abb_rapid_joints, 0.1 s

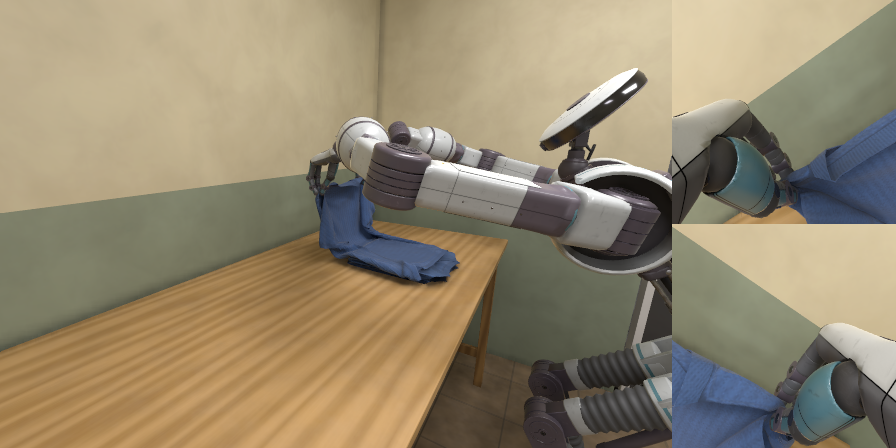R joints 136 41 -81 91 60 -74 52, 928 -167 284, 21 0 -98, 98 0 21, 0, tips 22 47 154, 31 65 155, 5 61 155. L joints 140 40 -88 92 61 -71 56, 923 143 281, 21 1 -98, -98 1 -21, 0, tips 22 -50 154, 30 -70 154, 5 -63 156. Torso joints 283. Base. Camera 205 1107 454, 54 -80 -24, -83 -56 0
T_ROB_R: MoveAbsJ [135.6,41.0,-81.0,91.0,59.8,-73.7,51.7], vmax, fine, tool0;
T_ROB_R: g_MoveTo 0.0;
T_ROB_R: Set_thumb [22.1,46.8,154.1];
T_ROB_R: Set_index [30.9,64.9,155.4];
T_ROB_R: Set_middle [5.0,61.3,154.6];
T_ROB_L: MoveAbsJ [140.3,39.8,-88.3,92.0,61.3,-71.0,56.2], vmax, fine, tool0;
T_ROB_L: g_MoveTo 0.0;
T_ROB_L: Set_thumb [22.4,-50.0,153.8];
T_ROB_L: Set_index [30.0,-70.1,154.5];
T_ROB_L: Set_middle [5.2,-63.3,155.5];
Set_torso [282.6];
Set_base [0.0,0.0,0.0];

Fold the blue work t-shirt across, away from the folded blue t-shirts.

T_ROB_R: Set_thumb [23.2,68.8,146.3];
T_ROB_R: Set_index [28.8,48.2,148.9];
T_ROB_R: Set_middle [6.0,54.7,151.0];
T_ROB_L: Set_thumb [22.4,-61.6,149.8];
T_ROB_L: Set_index [29.1,-65.4,152.4];
T_ROB_L: Set_middle [6.0,-58.0,153.4];
Set_base [-0.1,0.0,0.0];
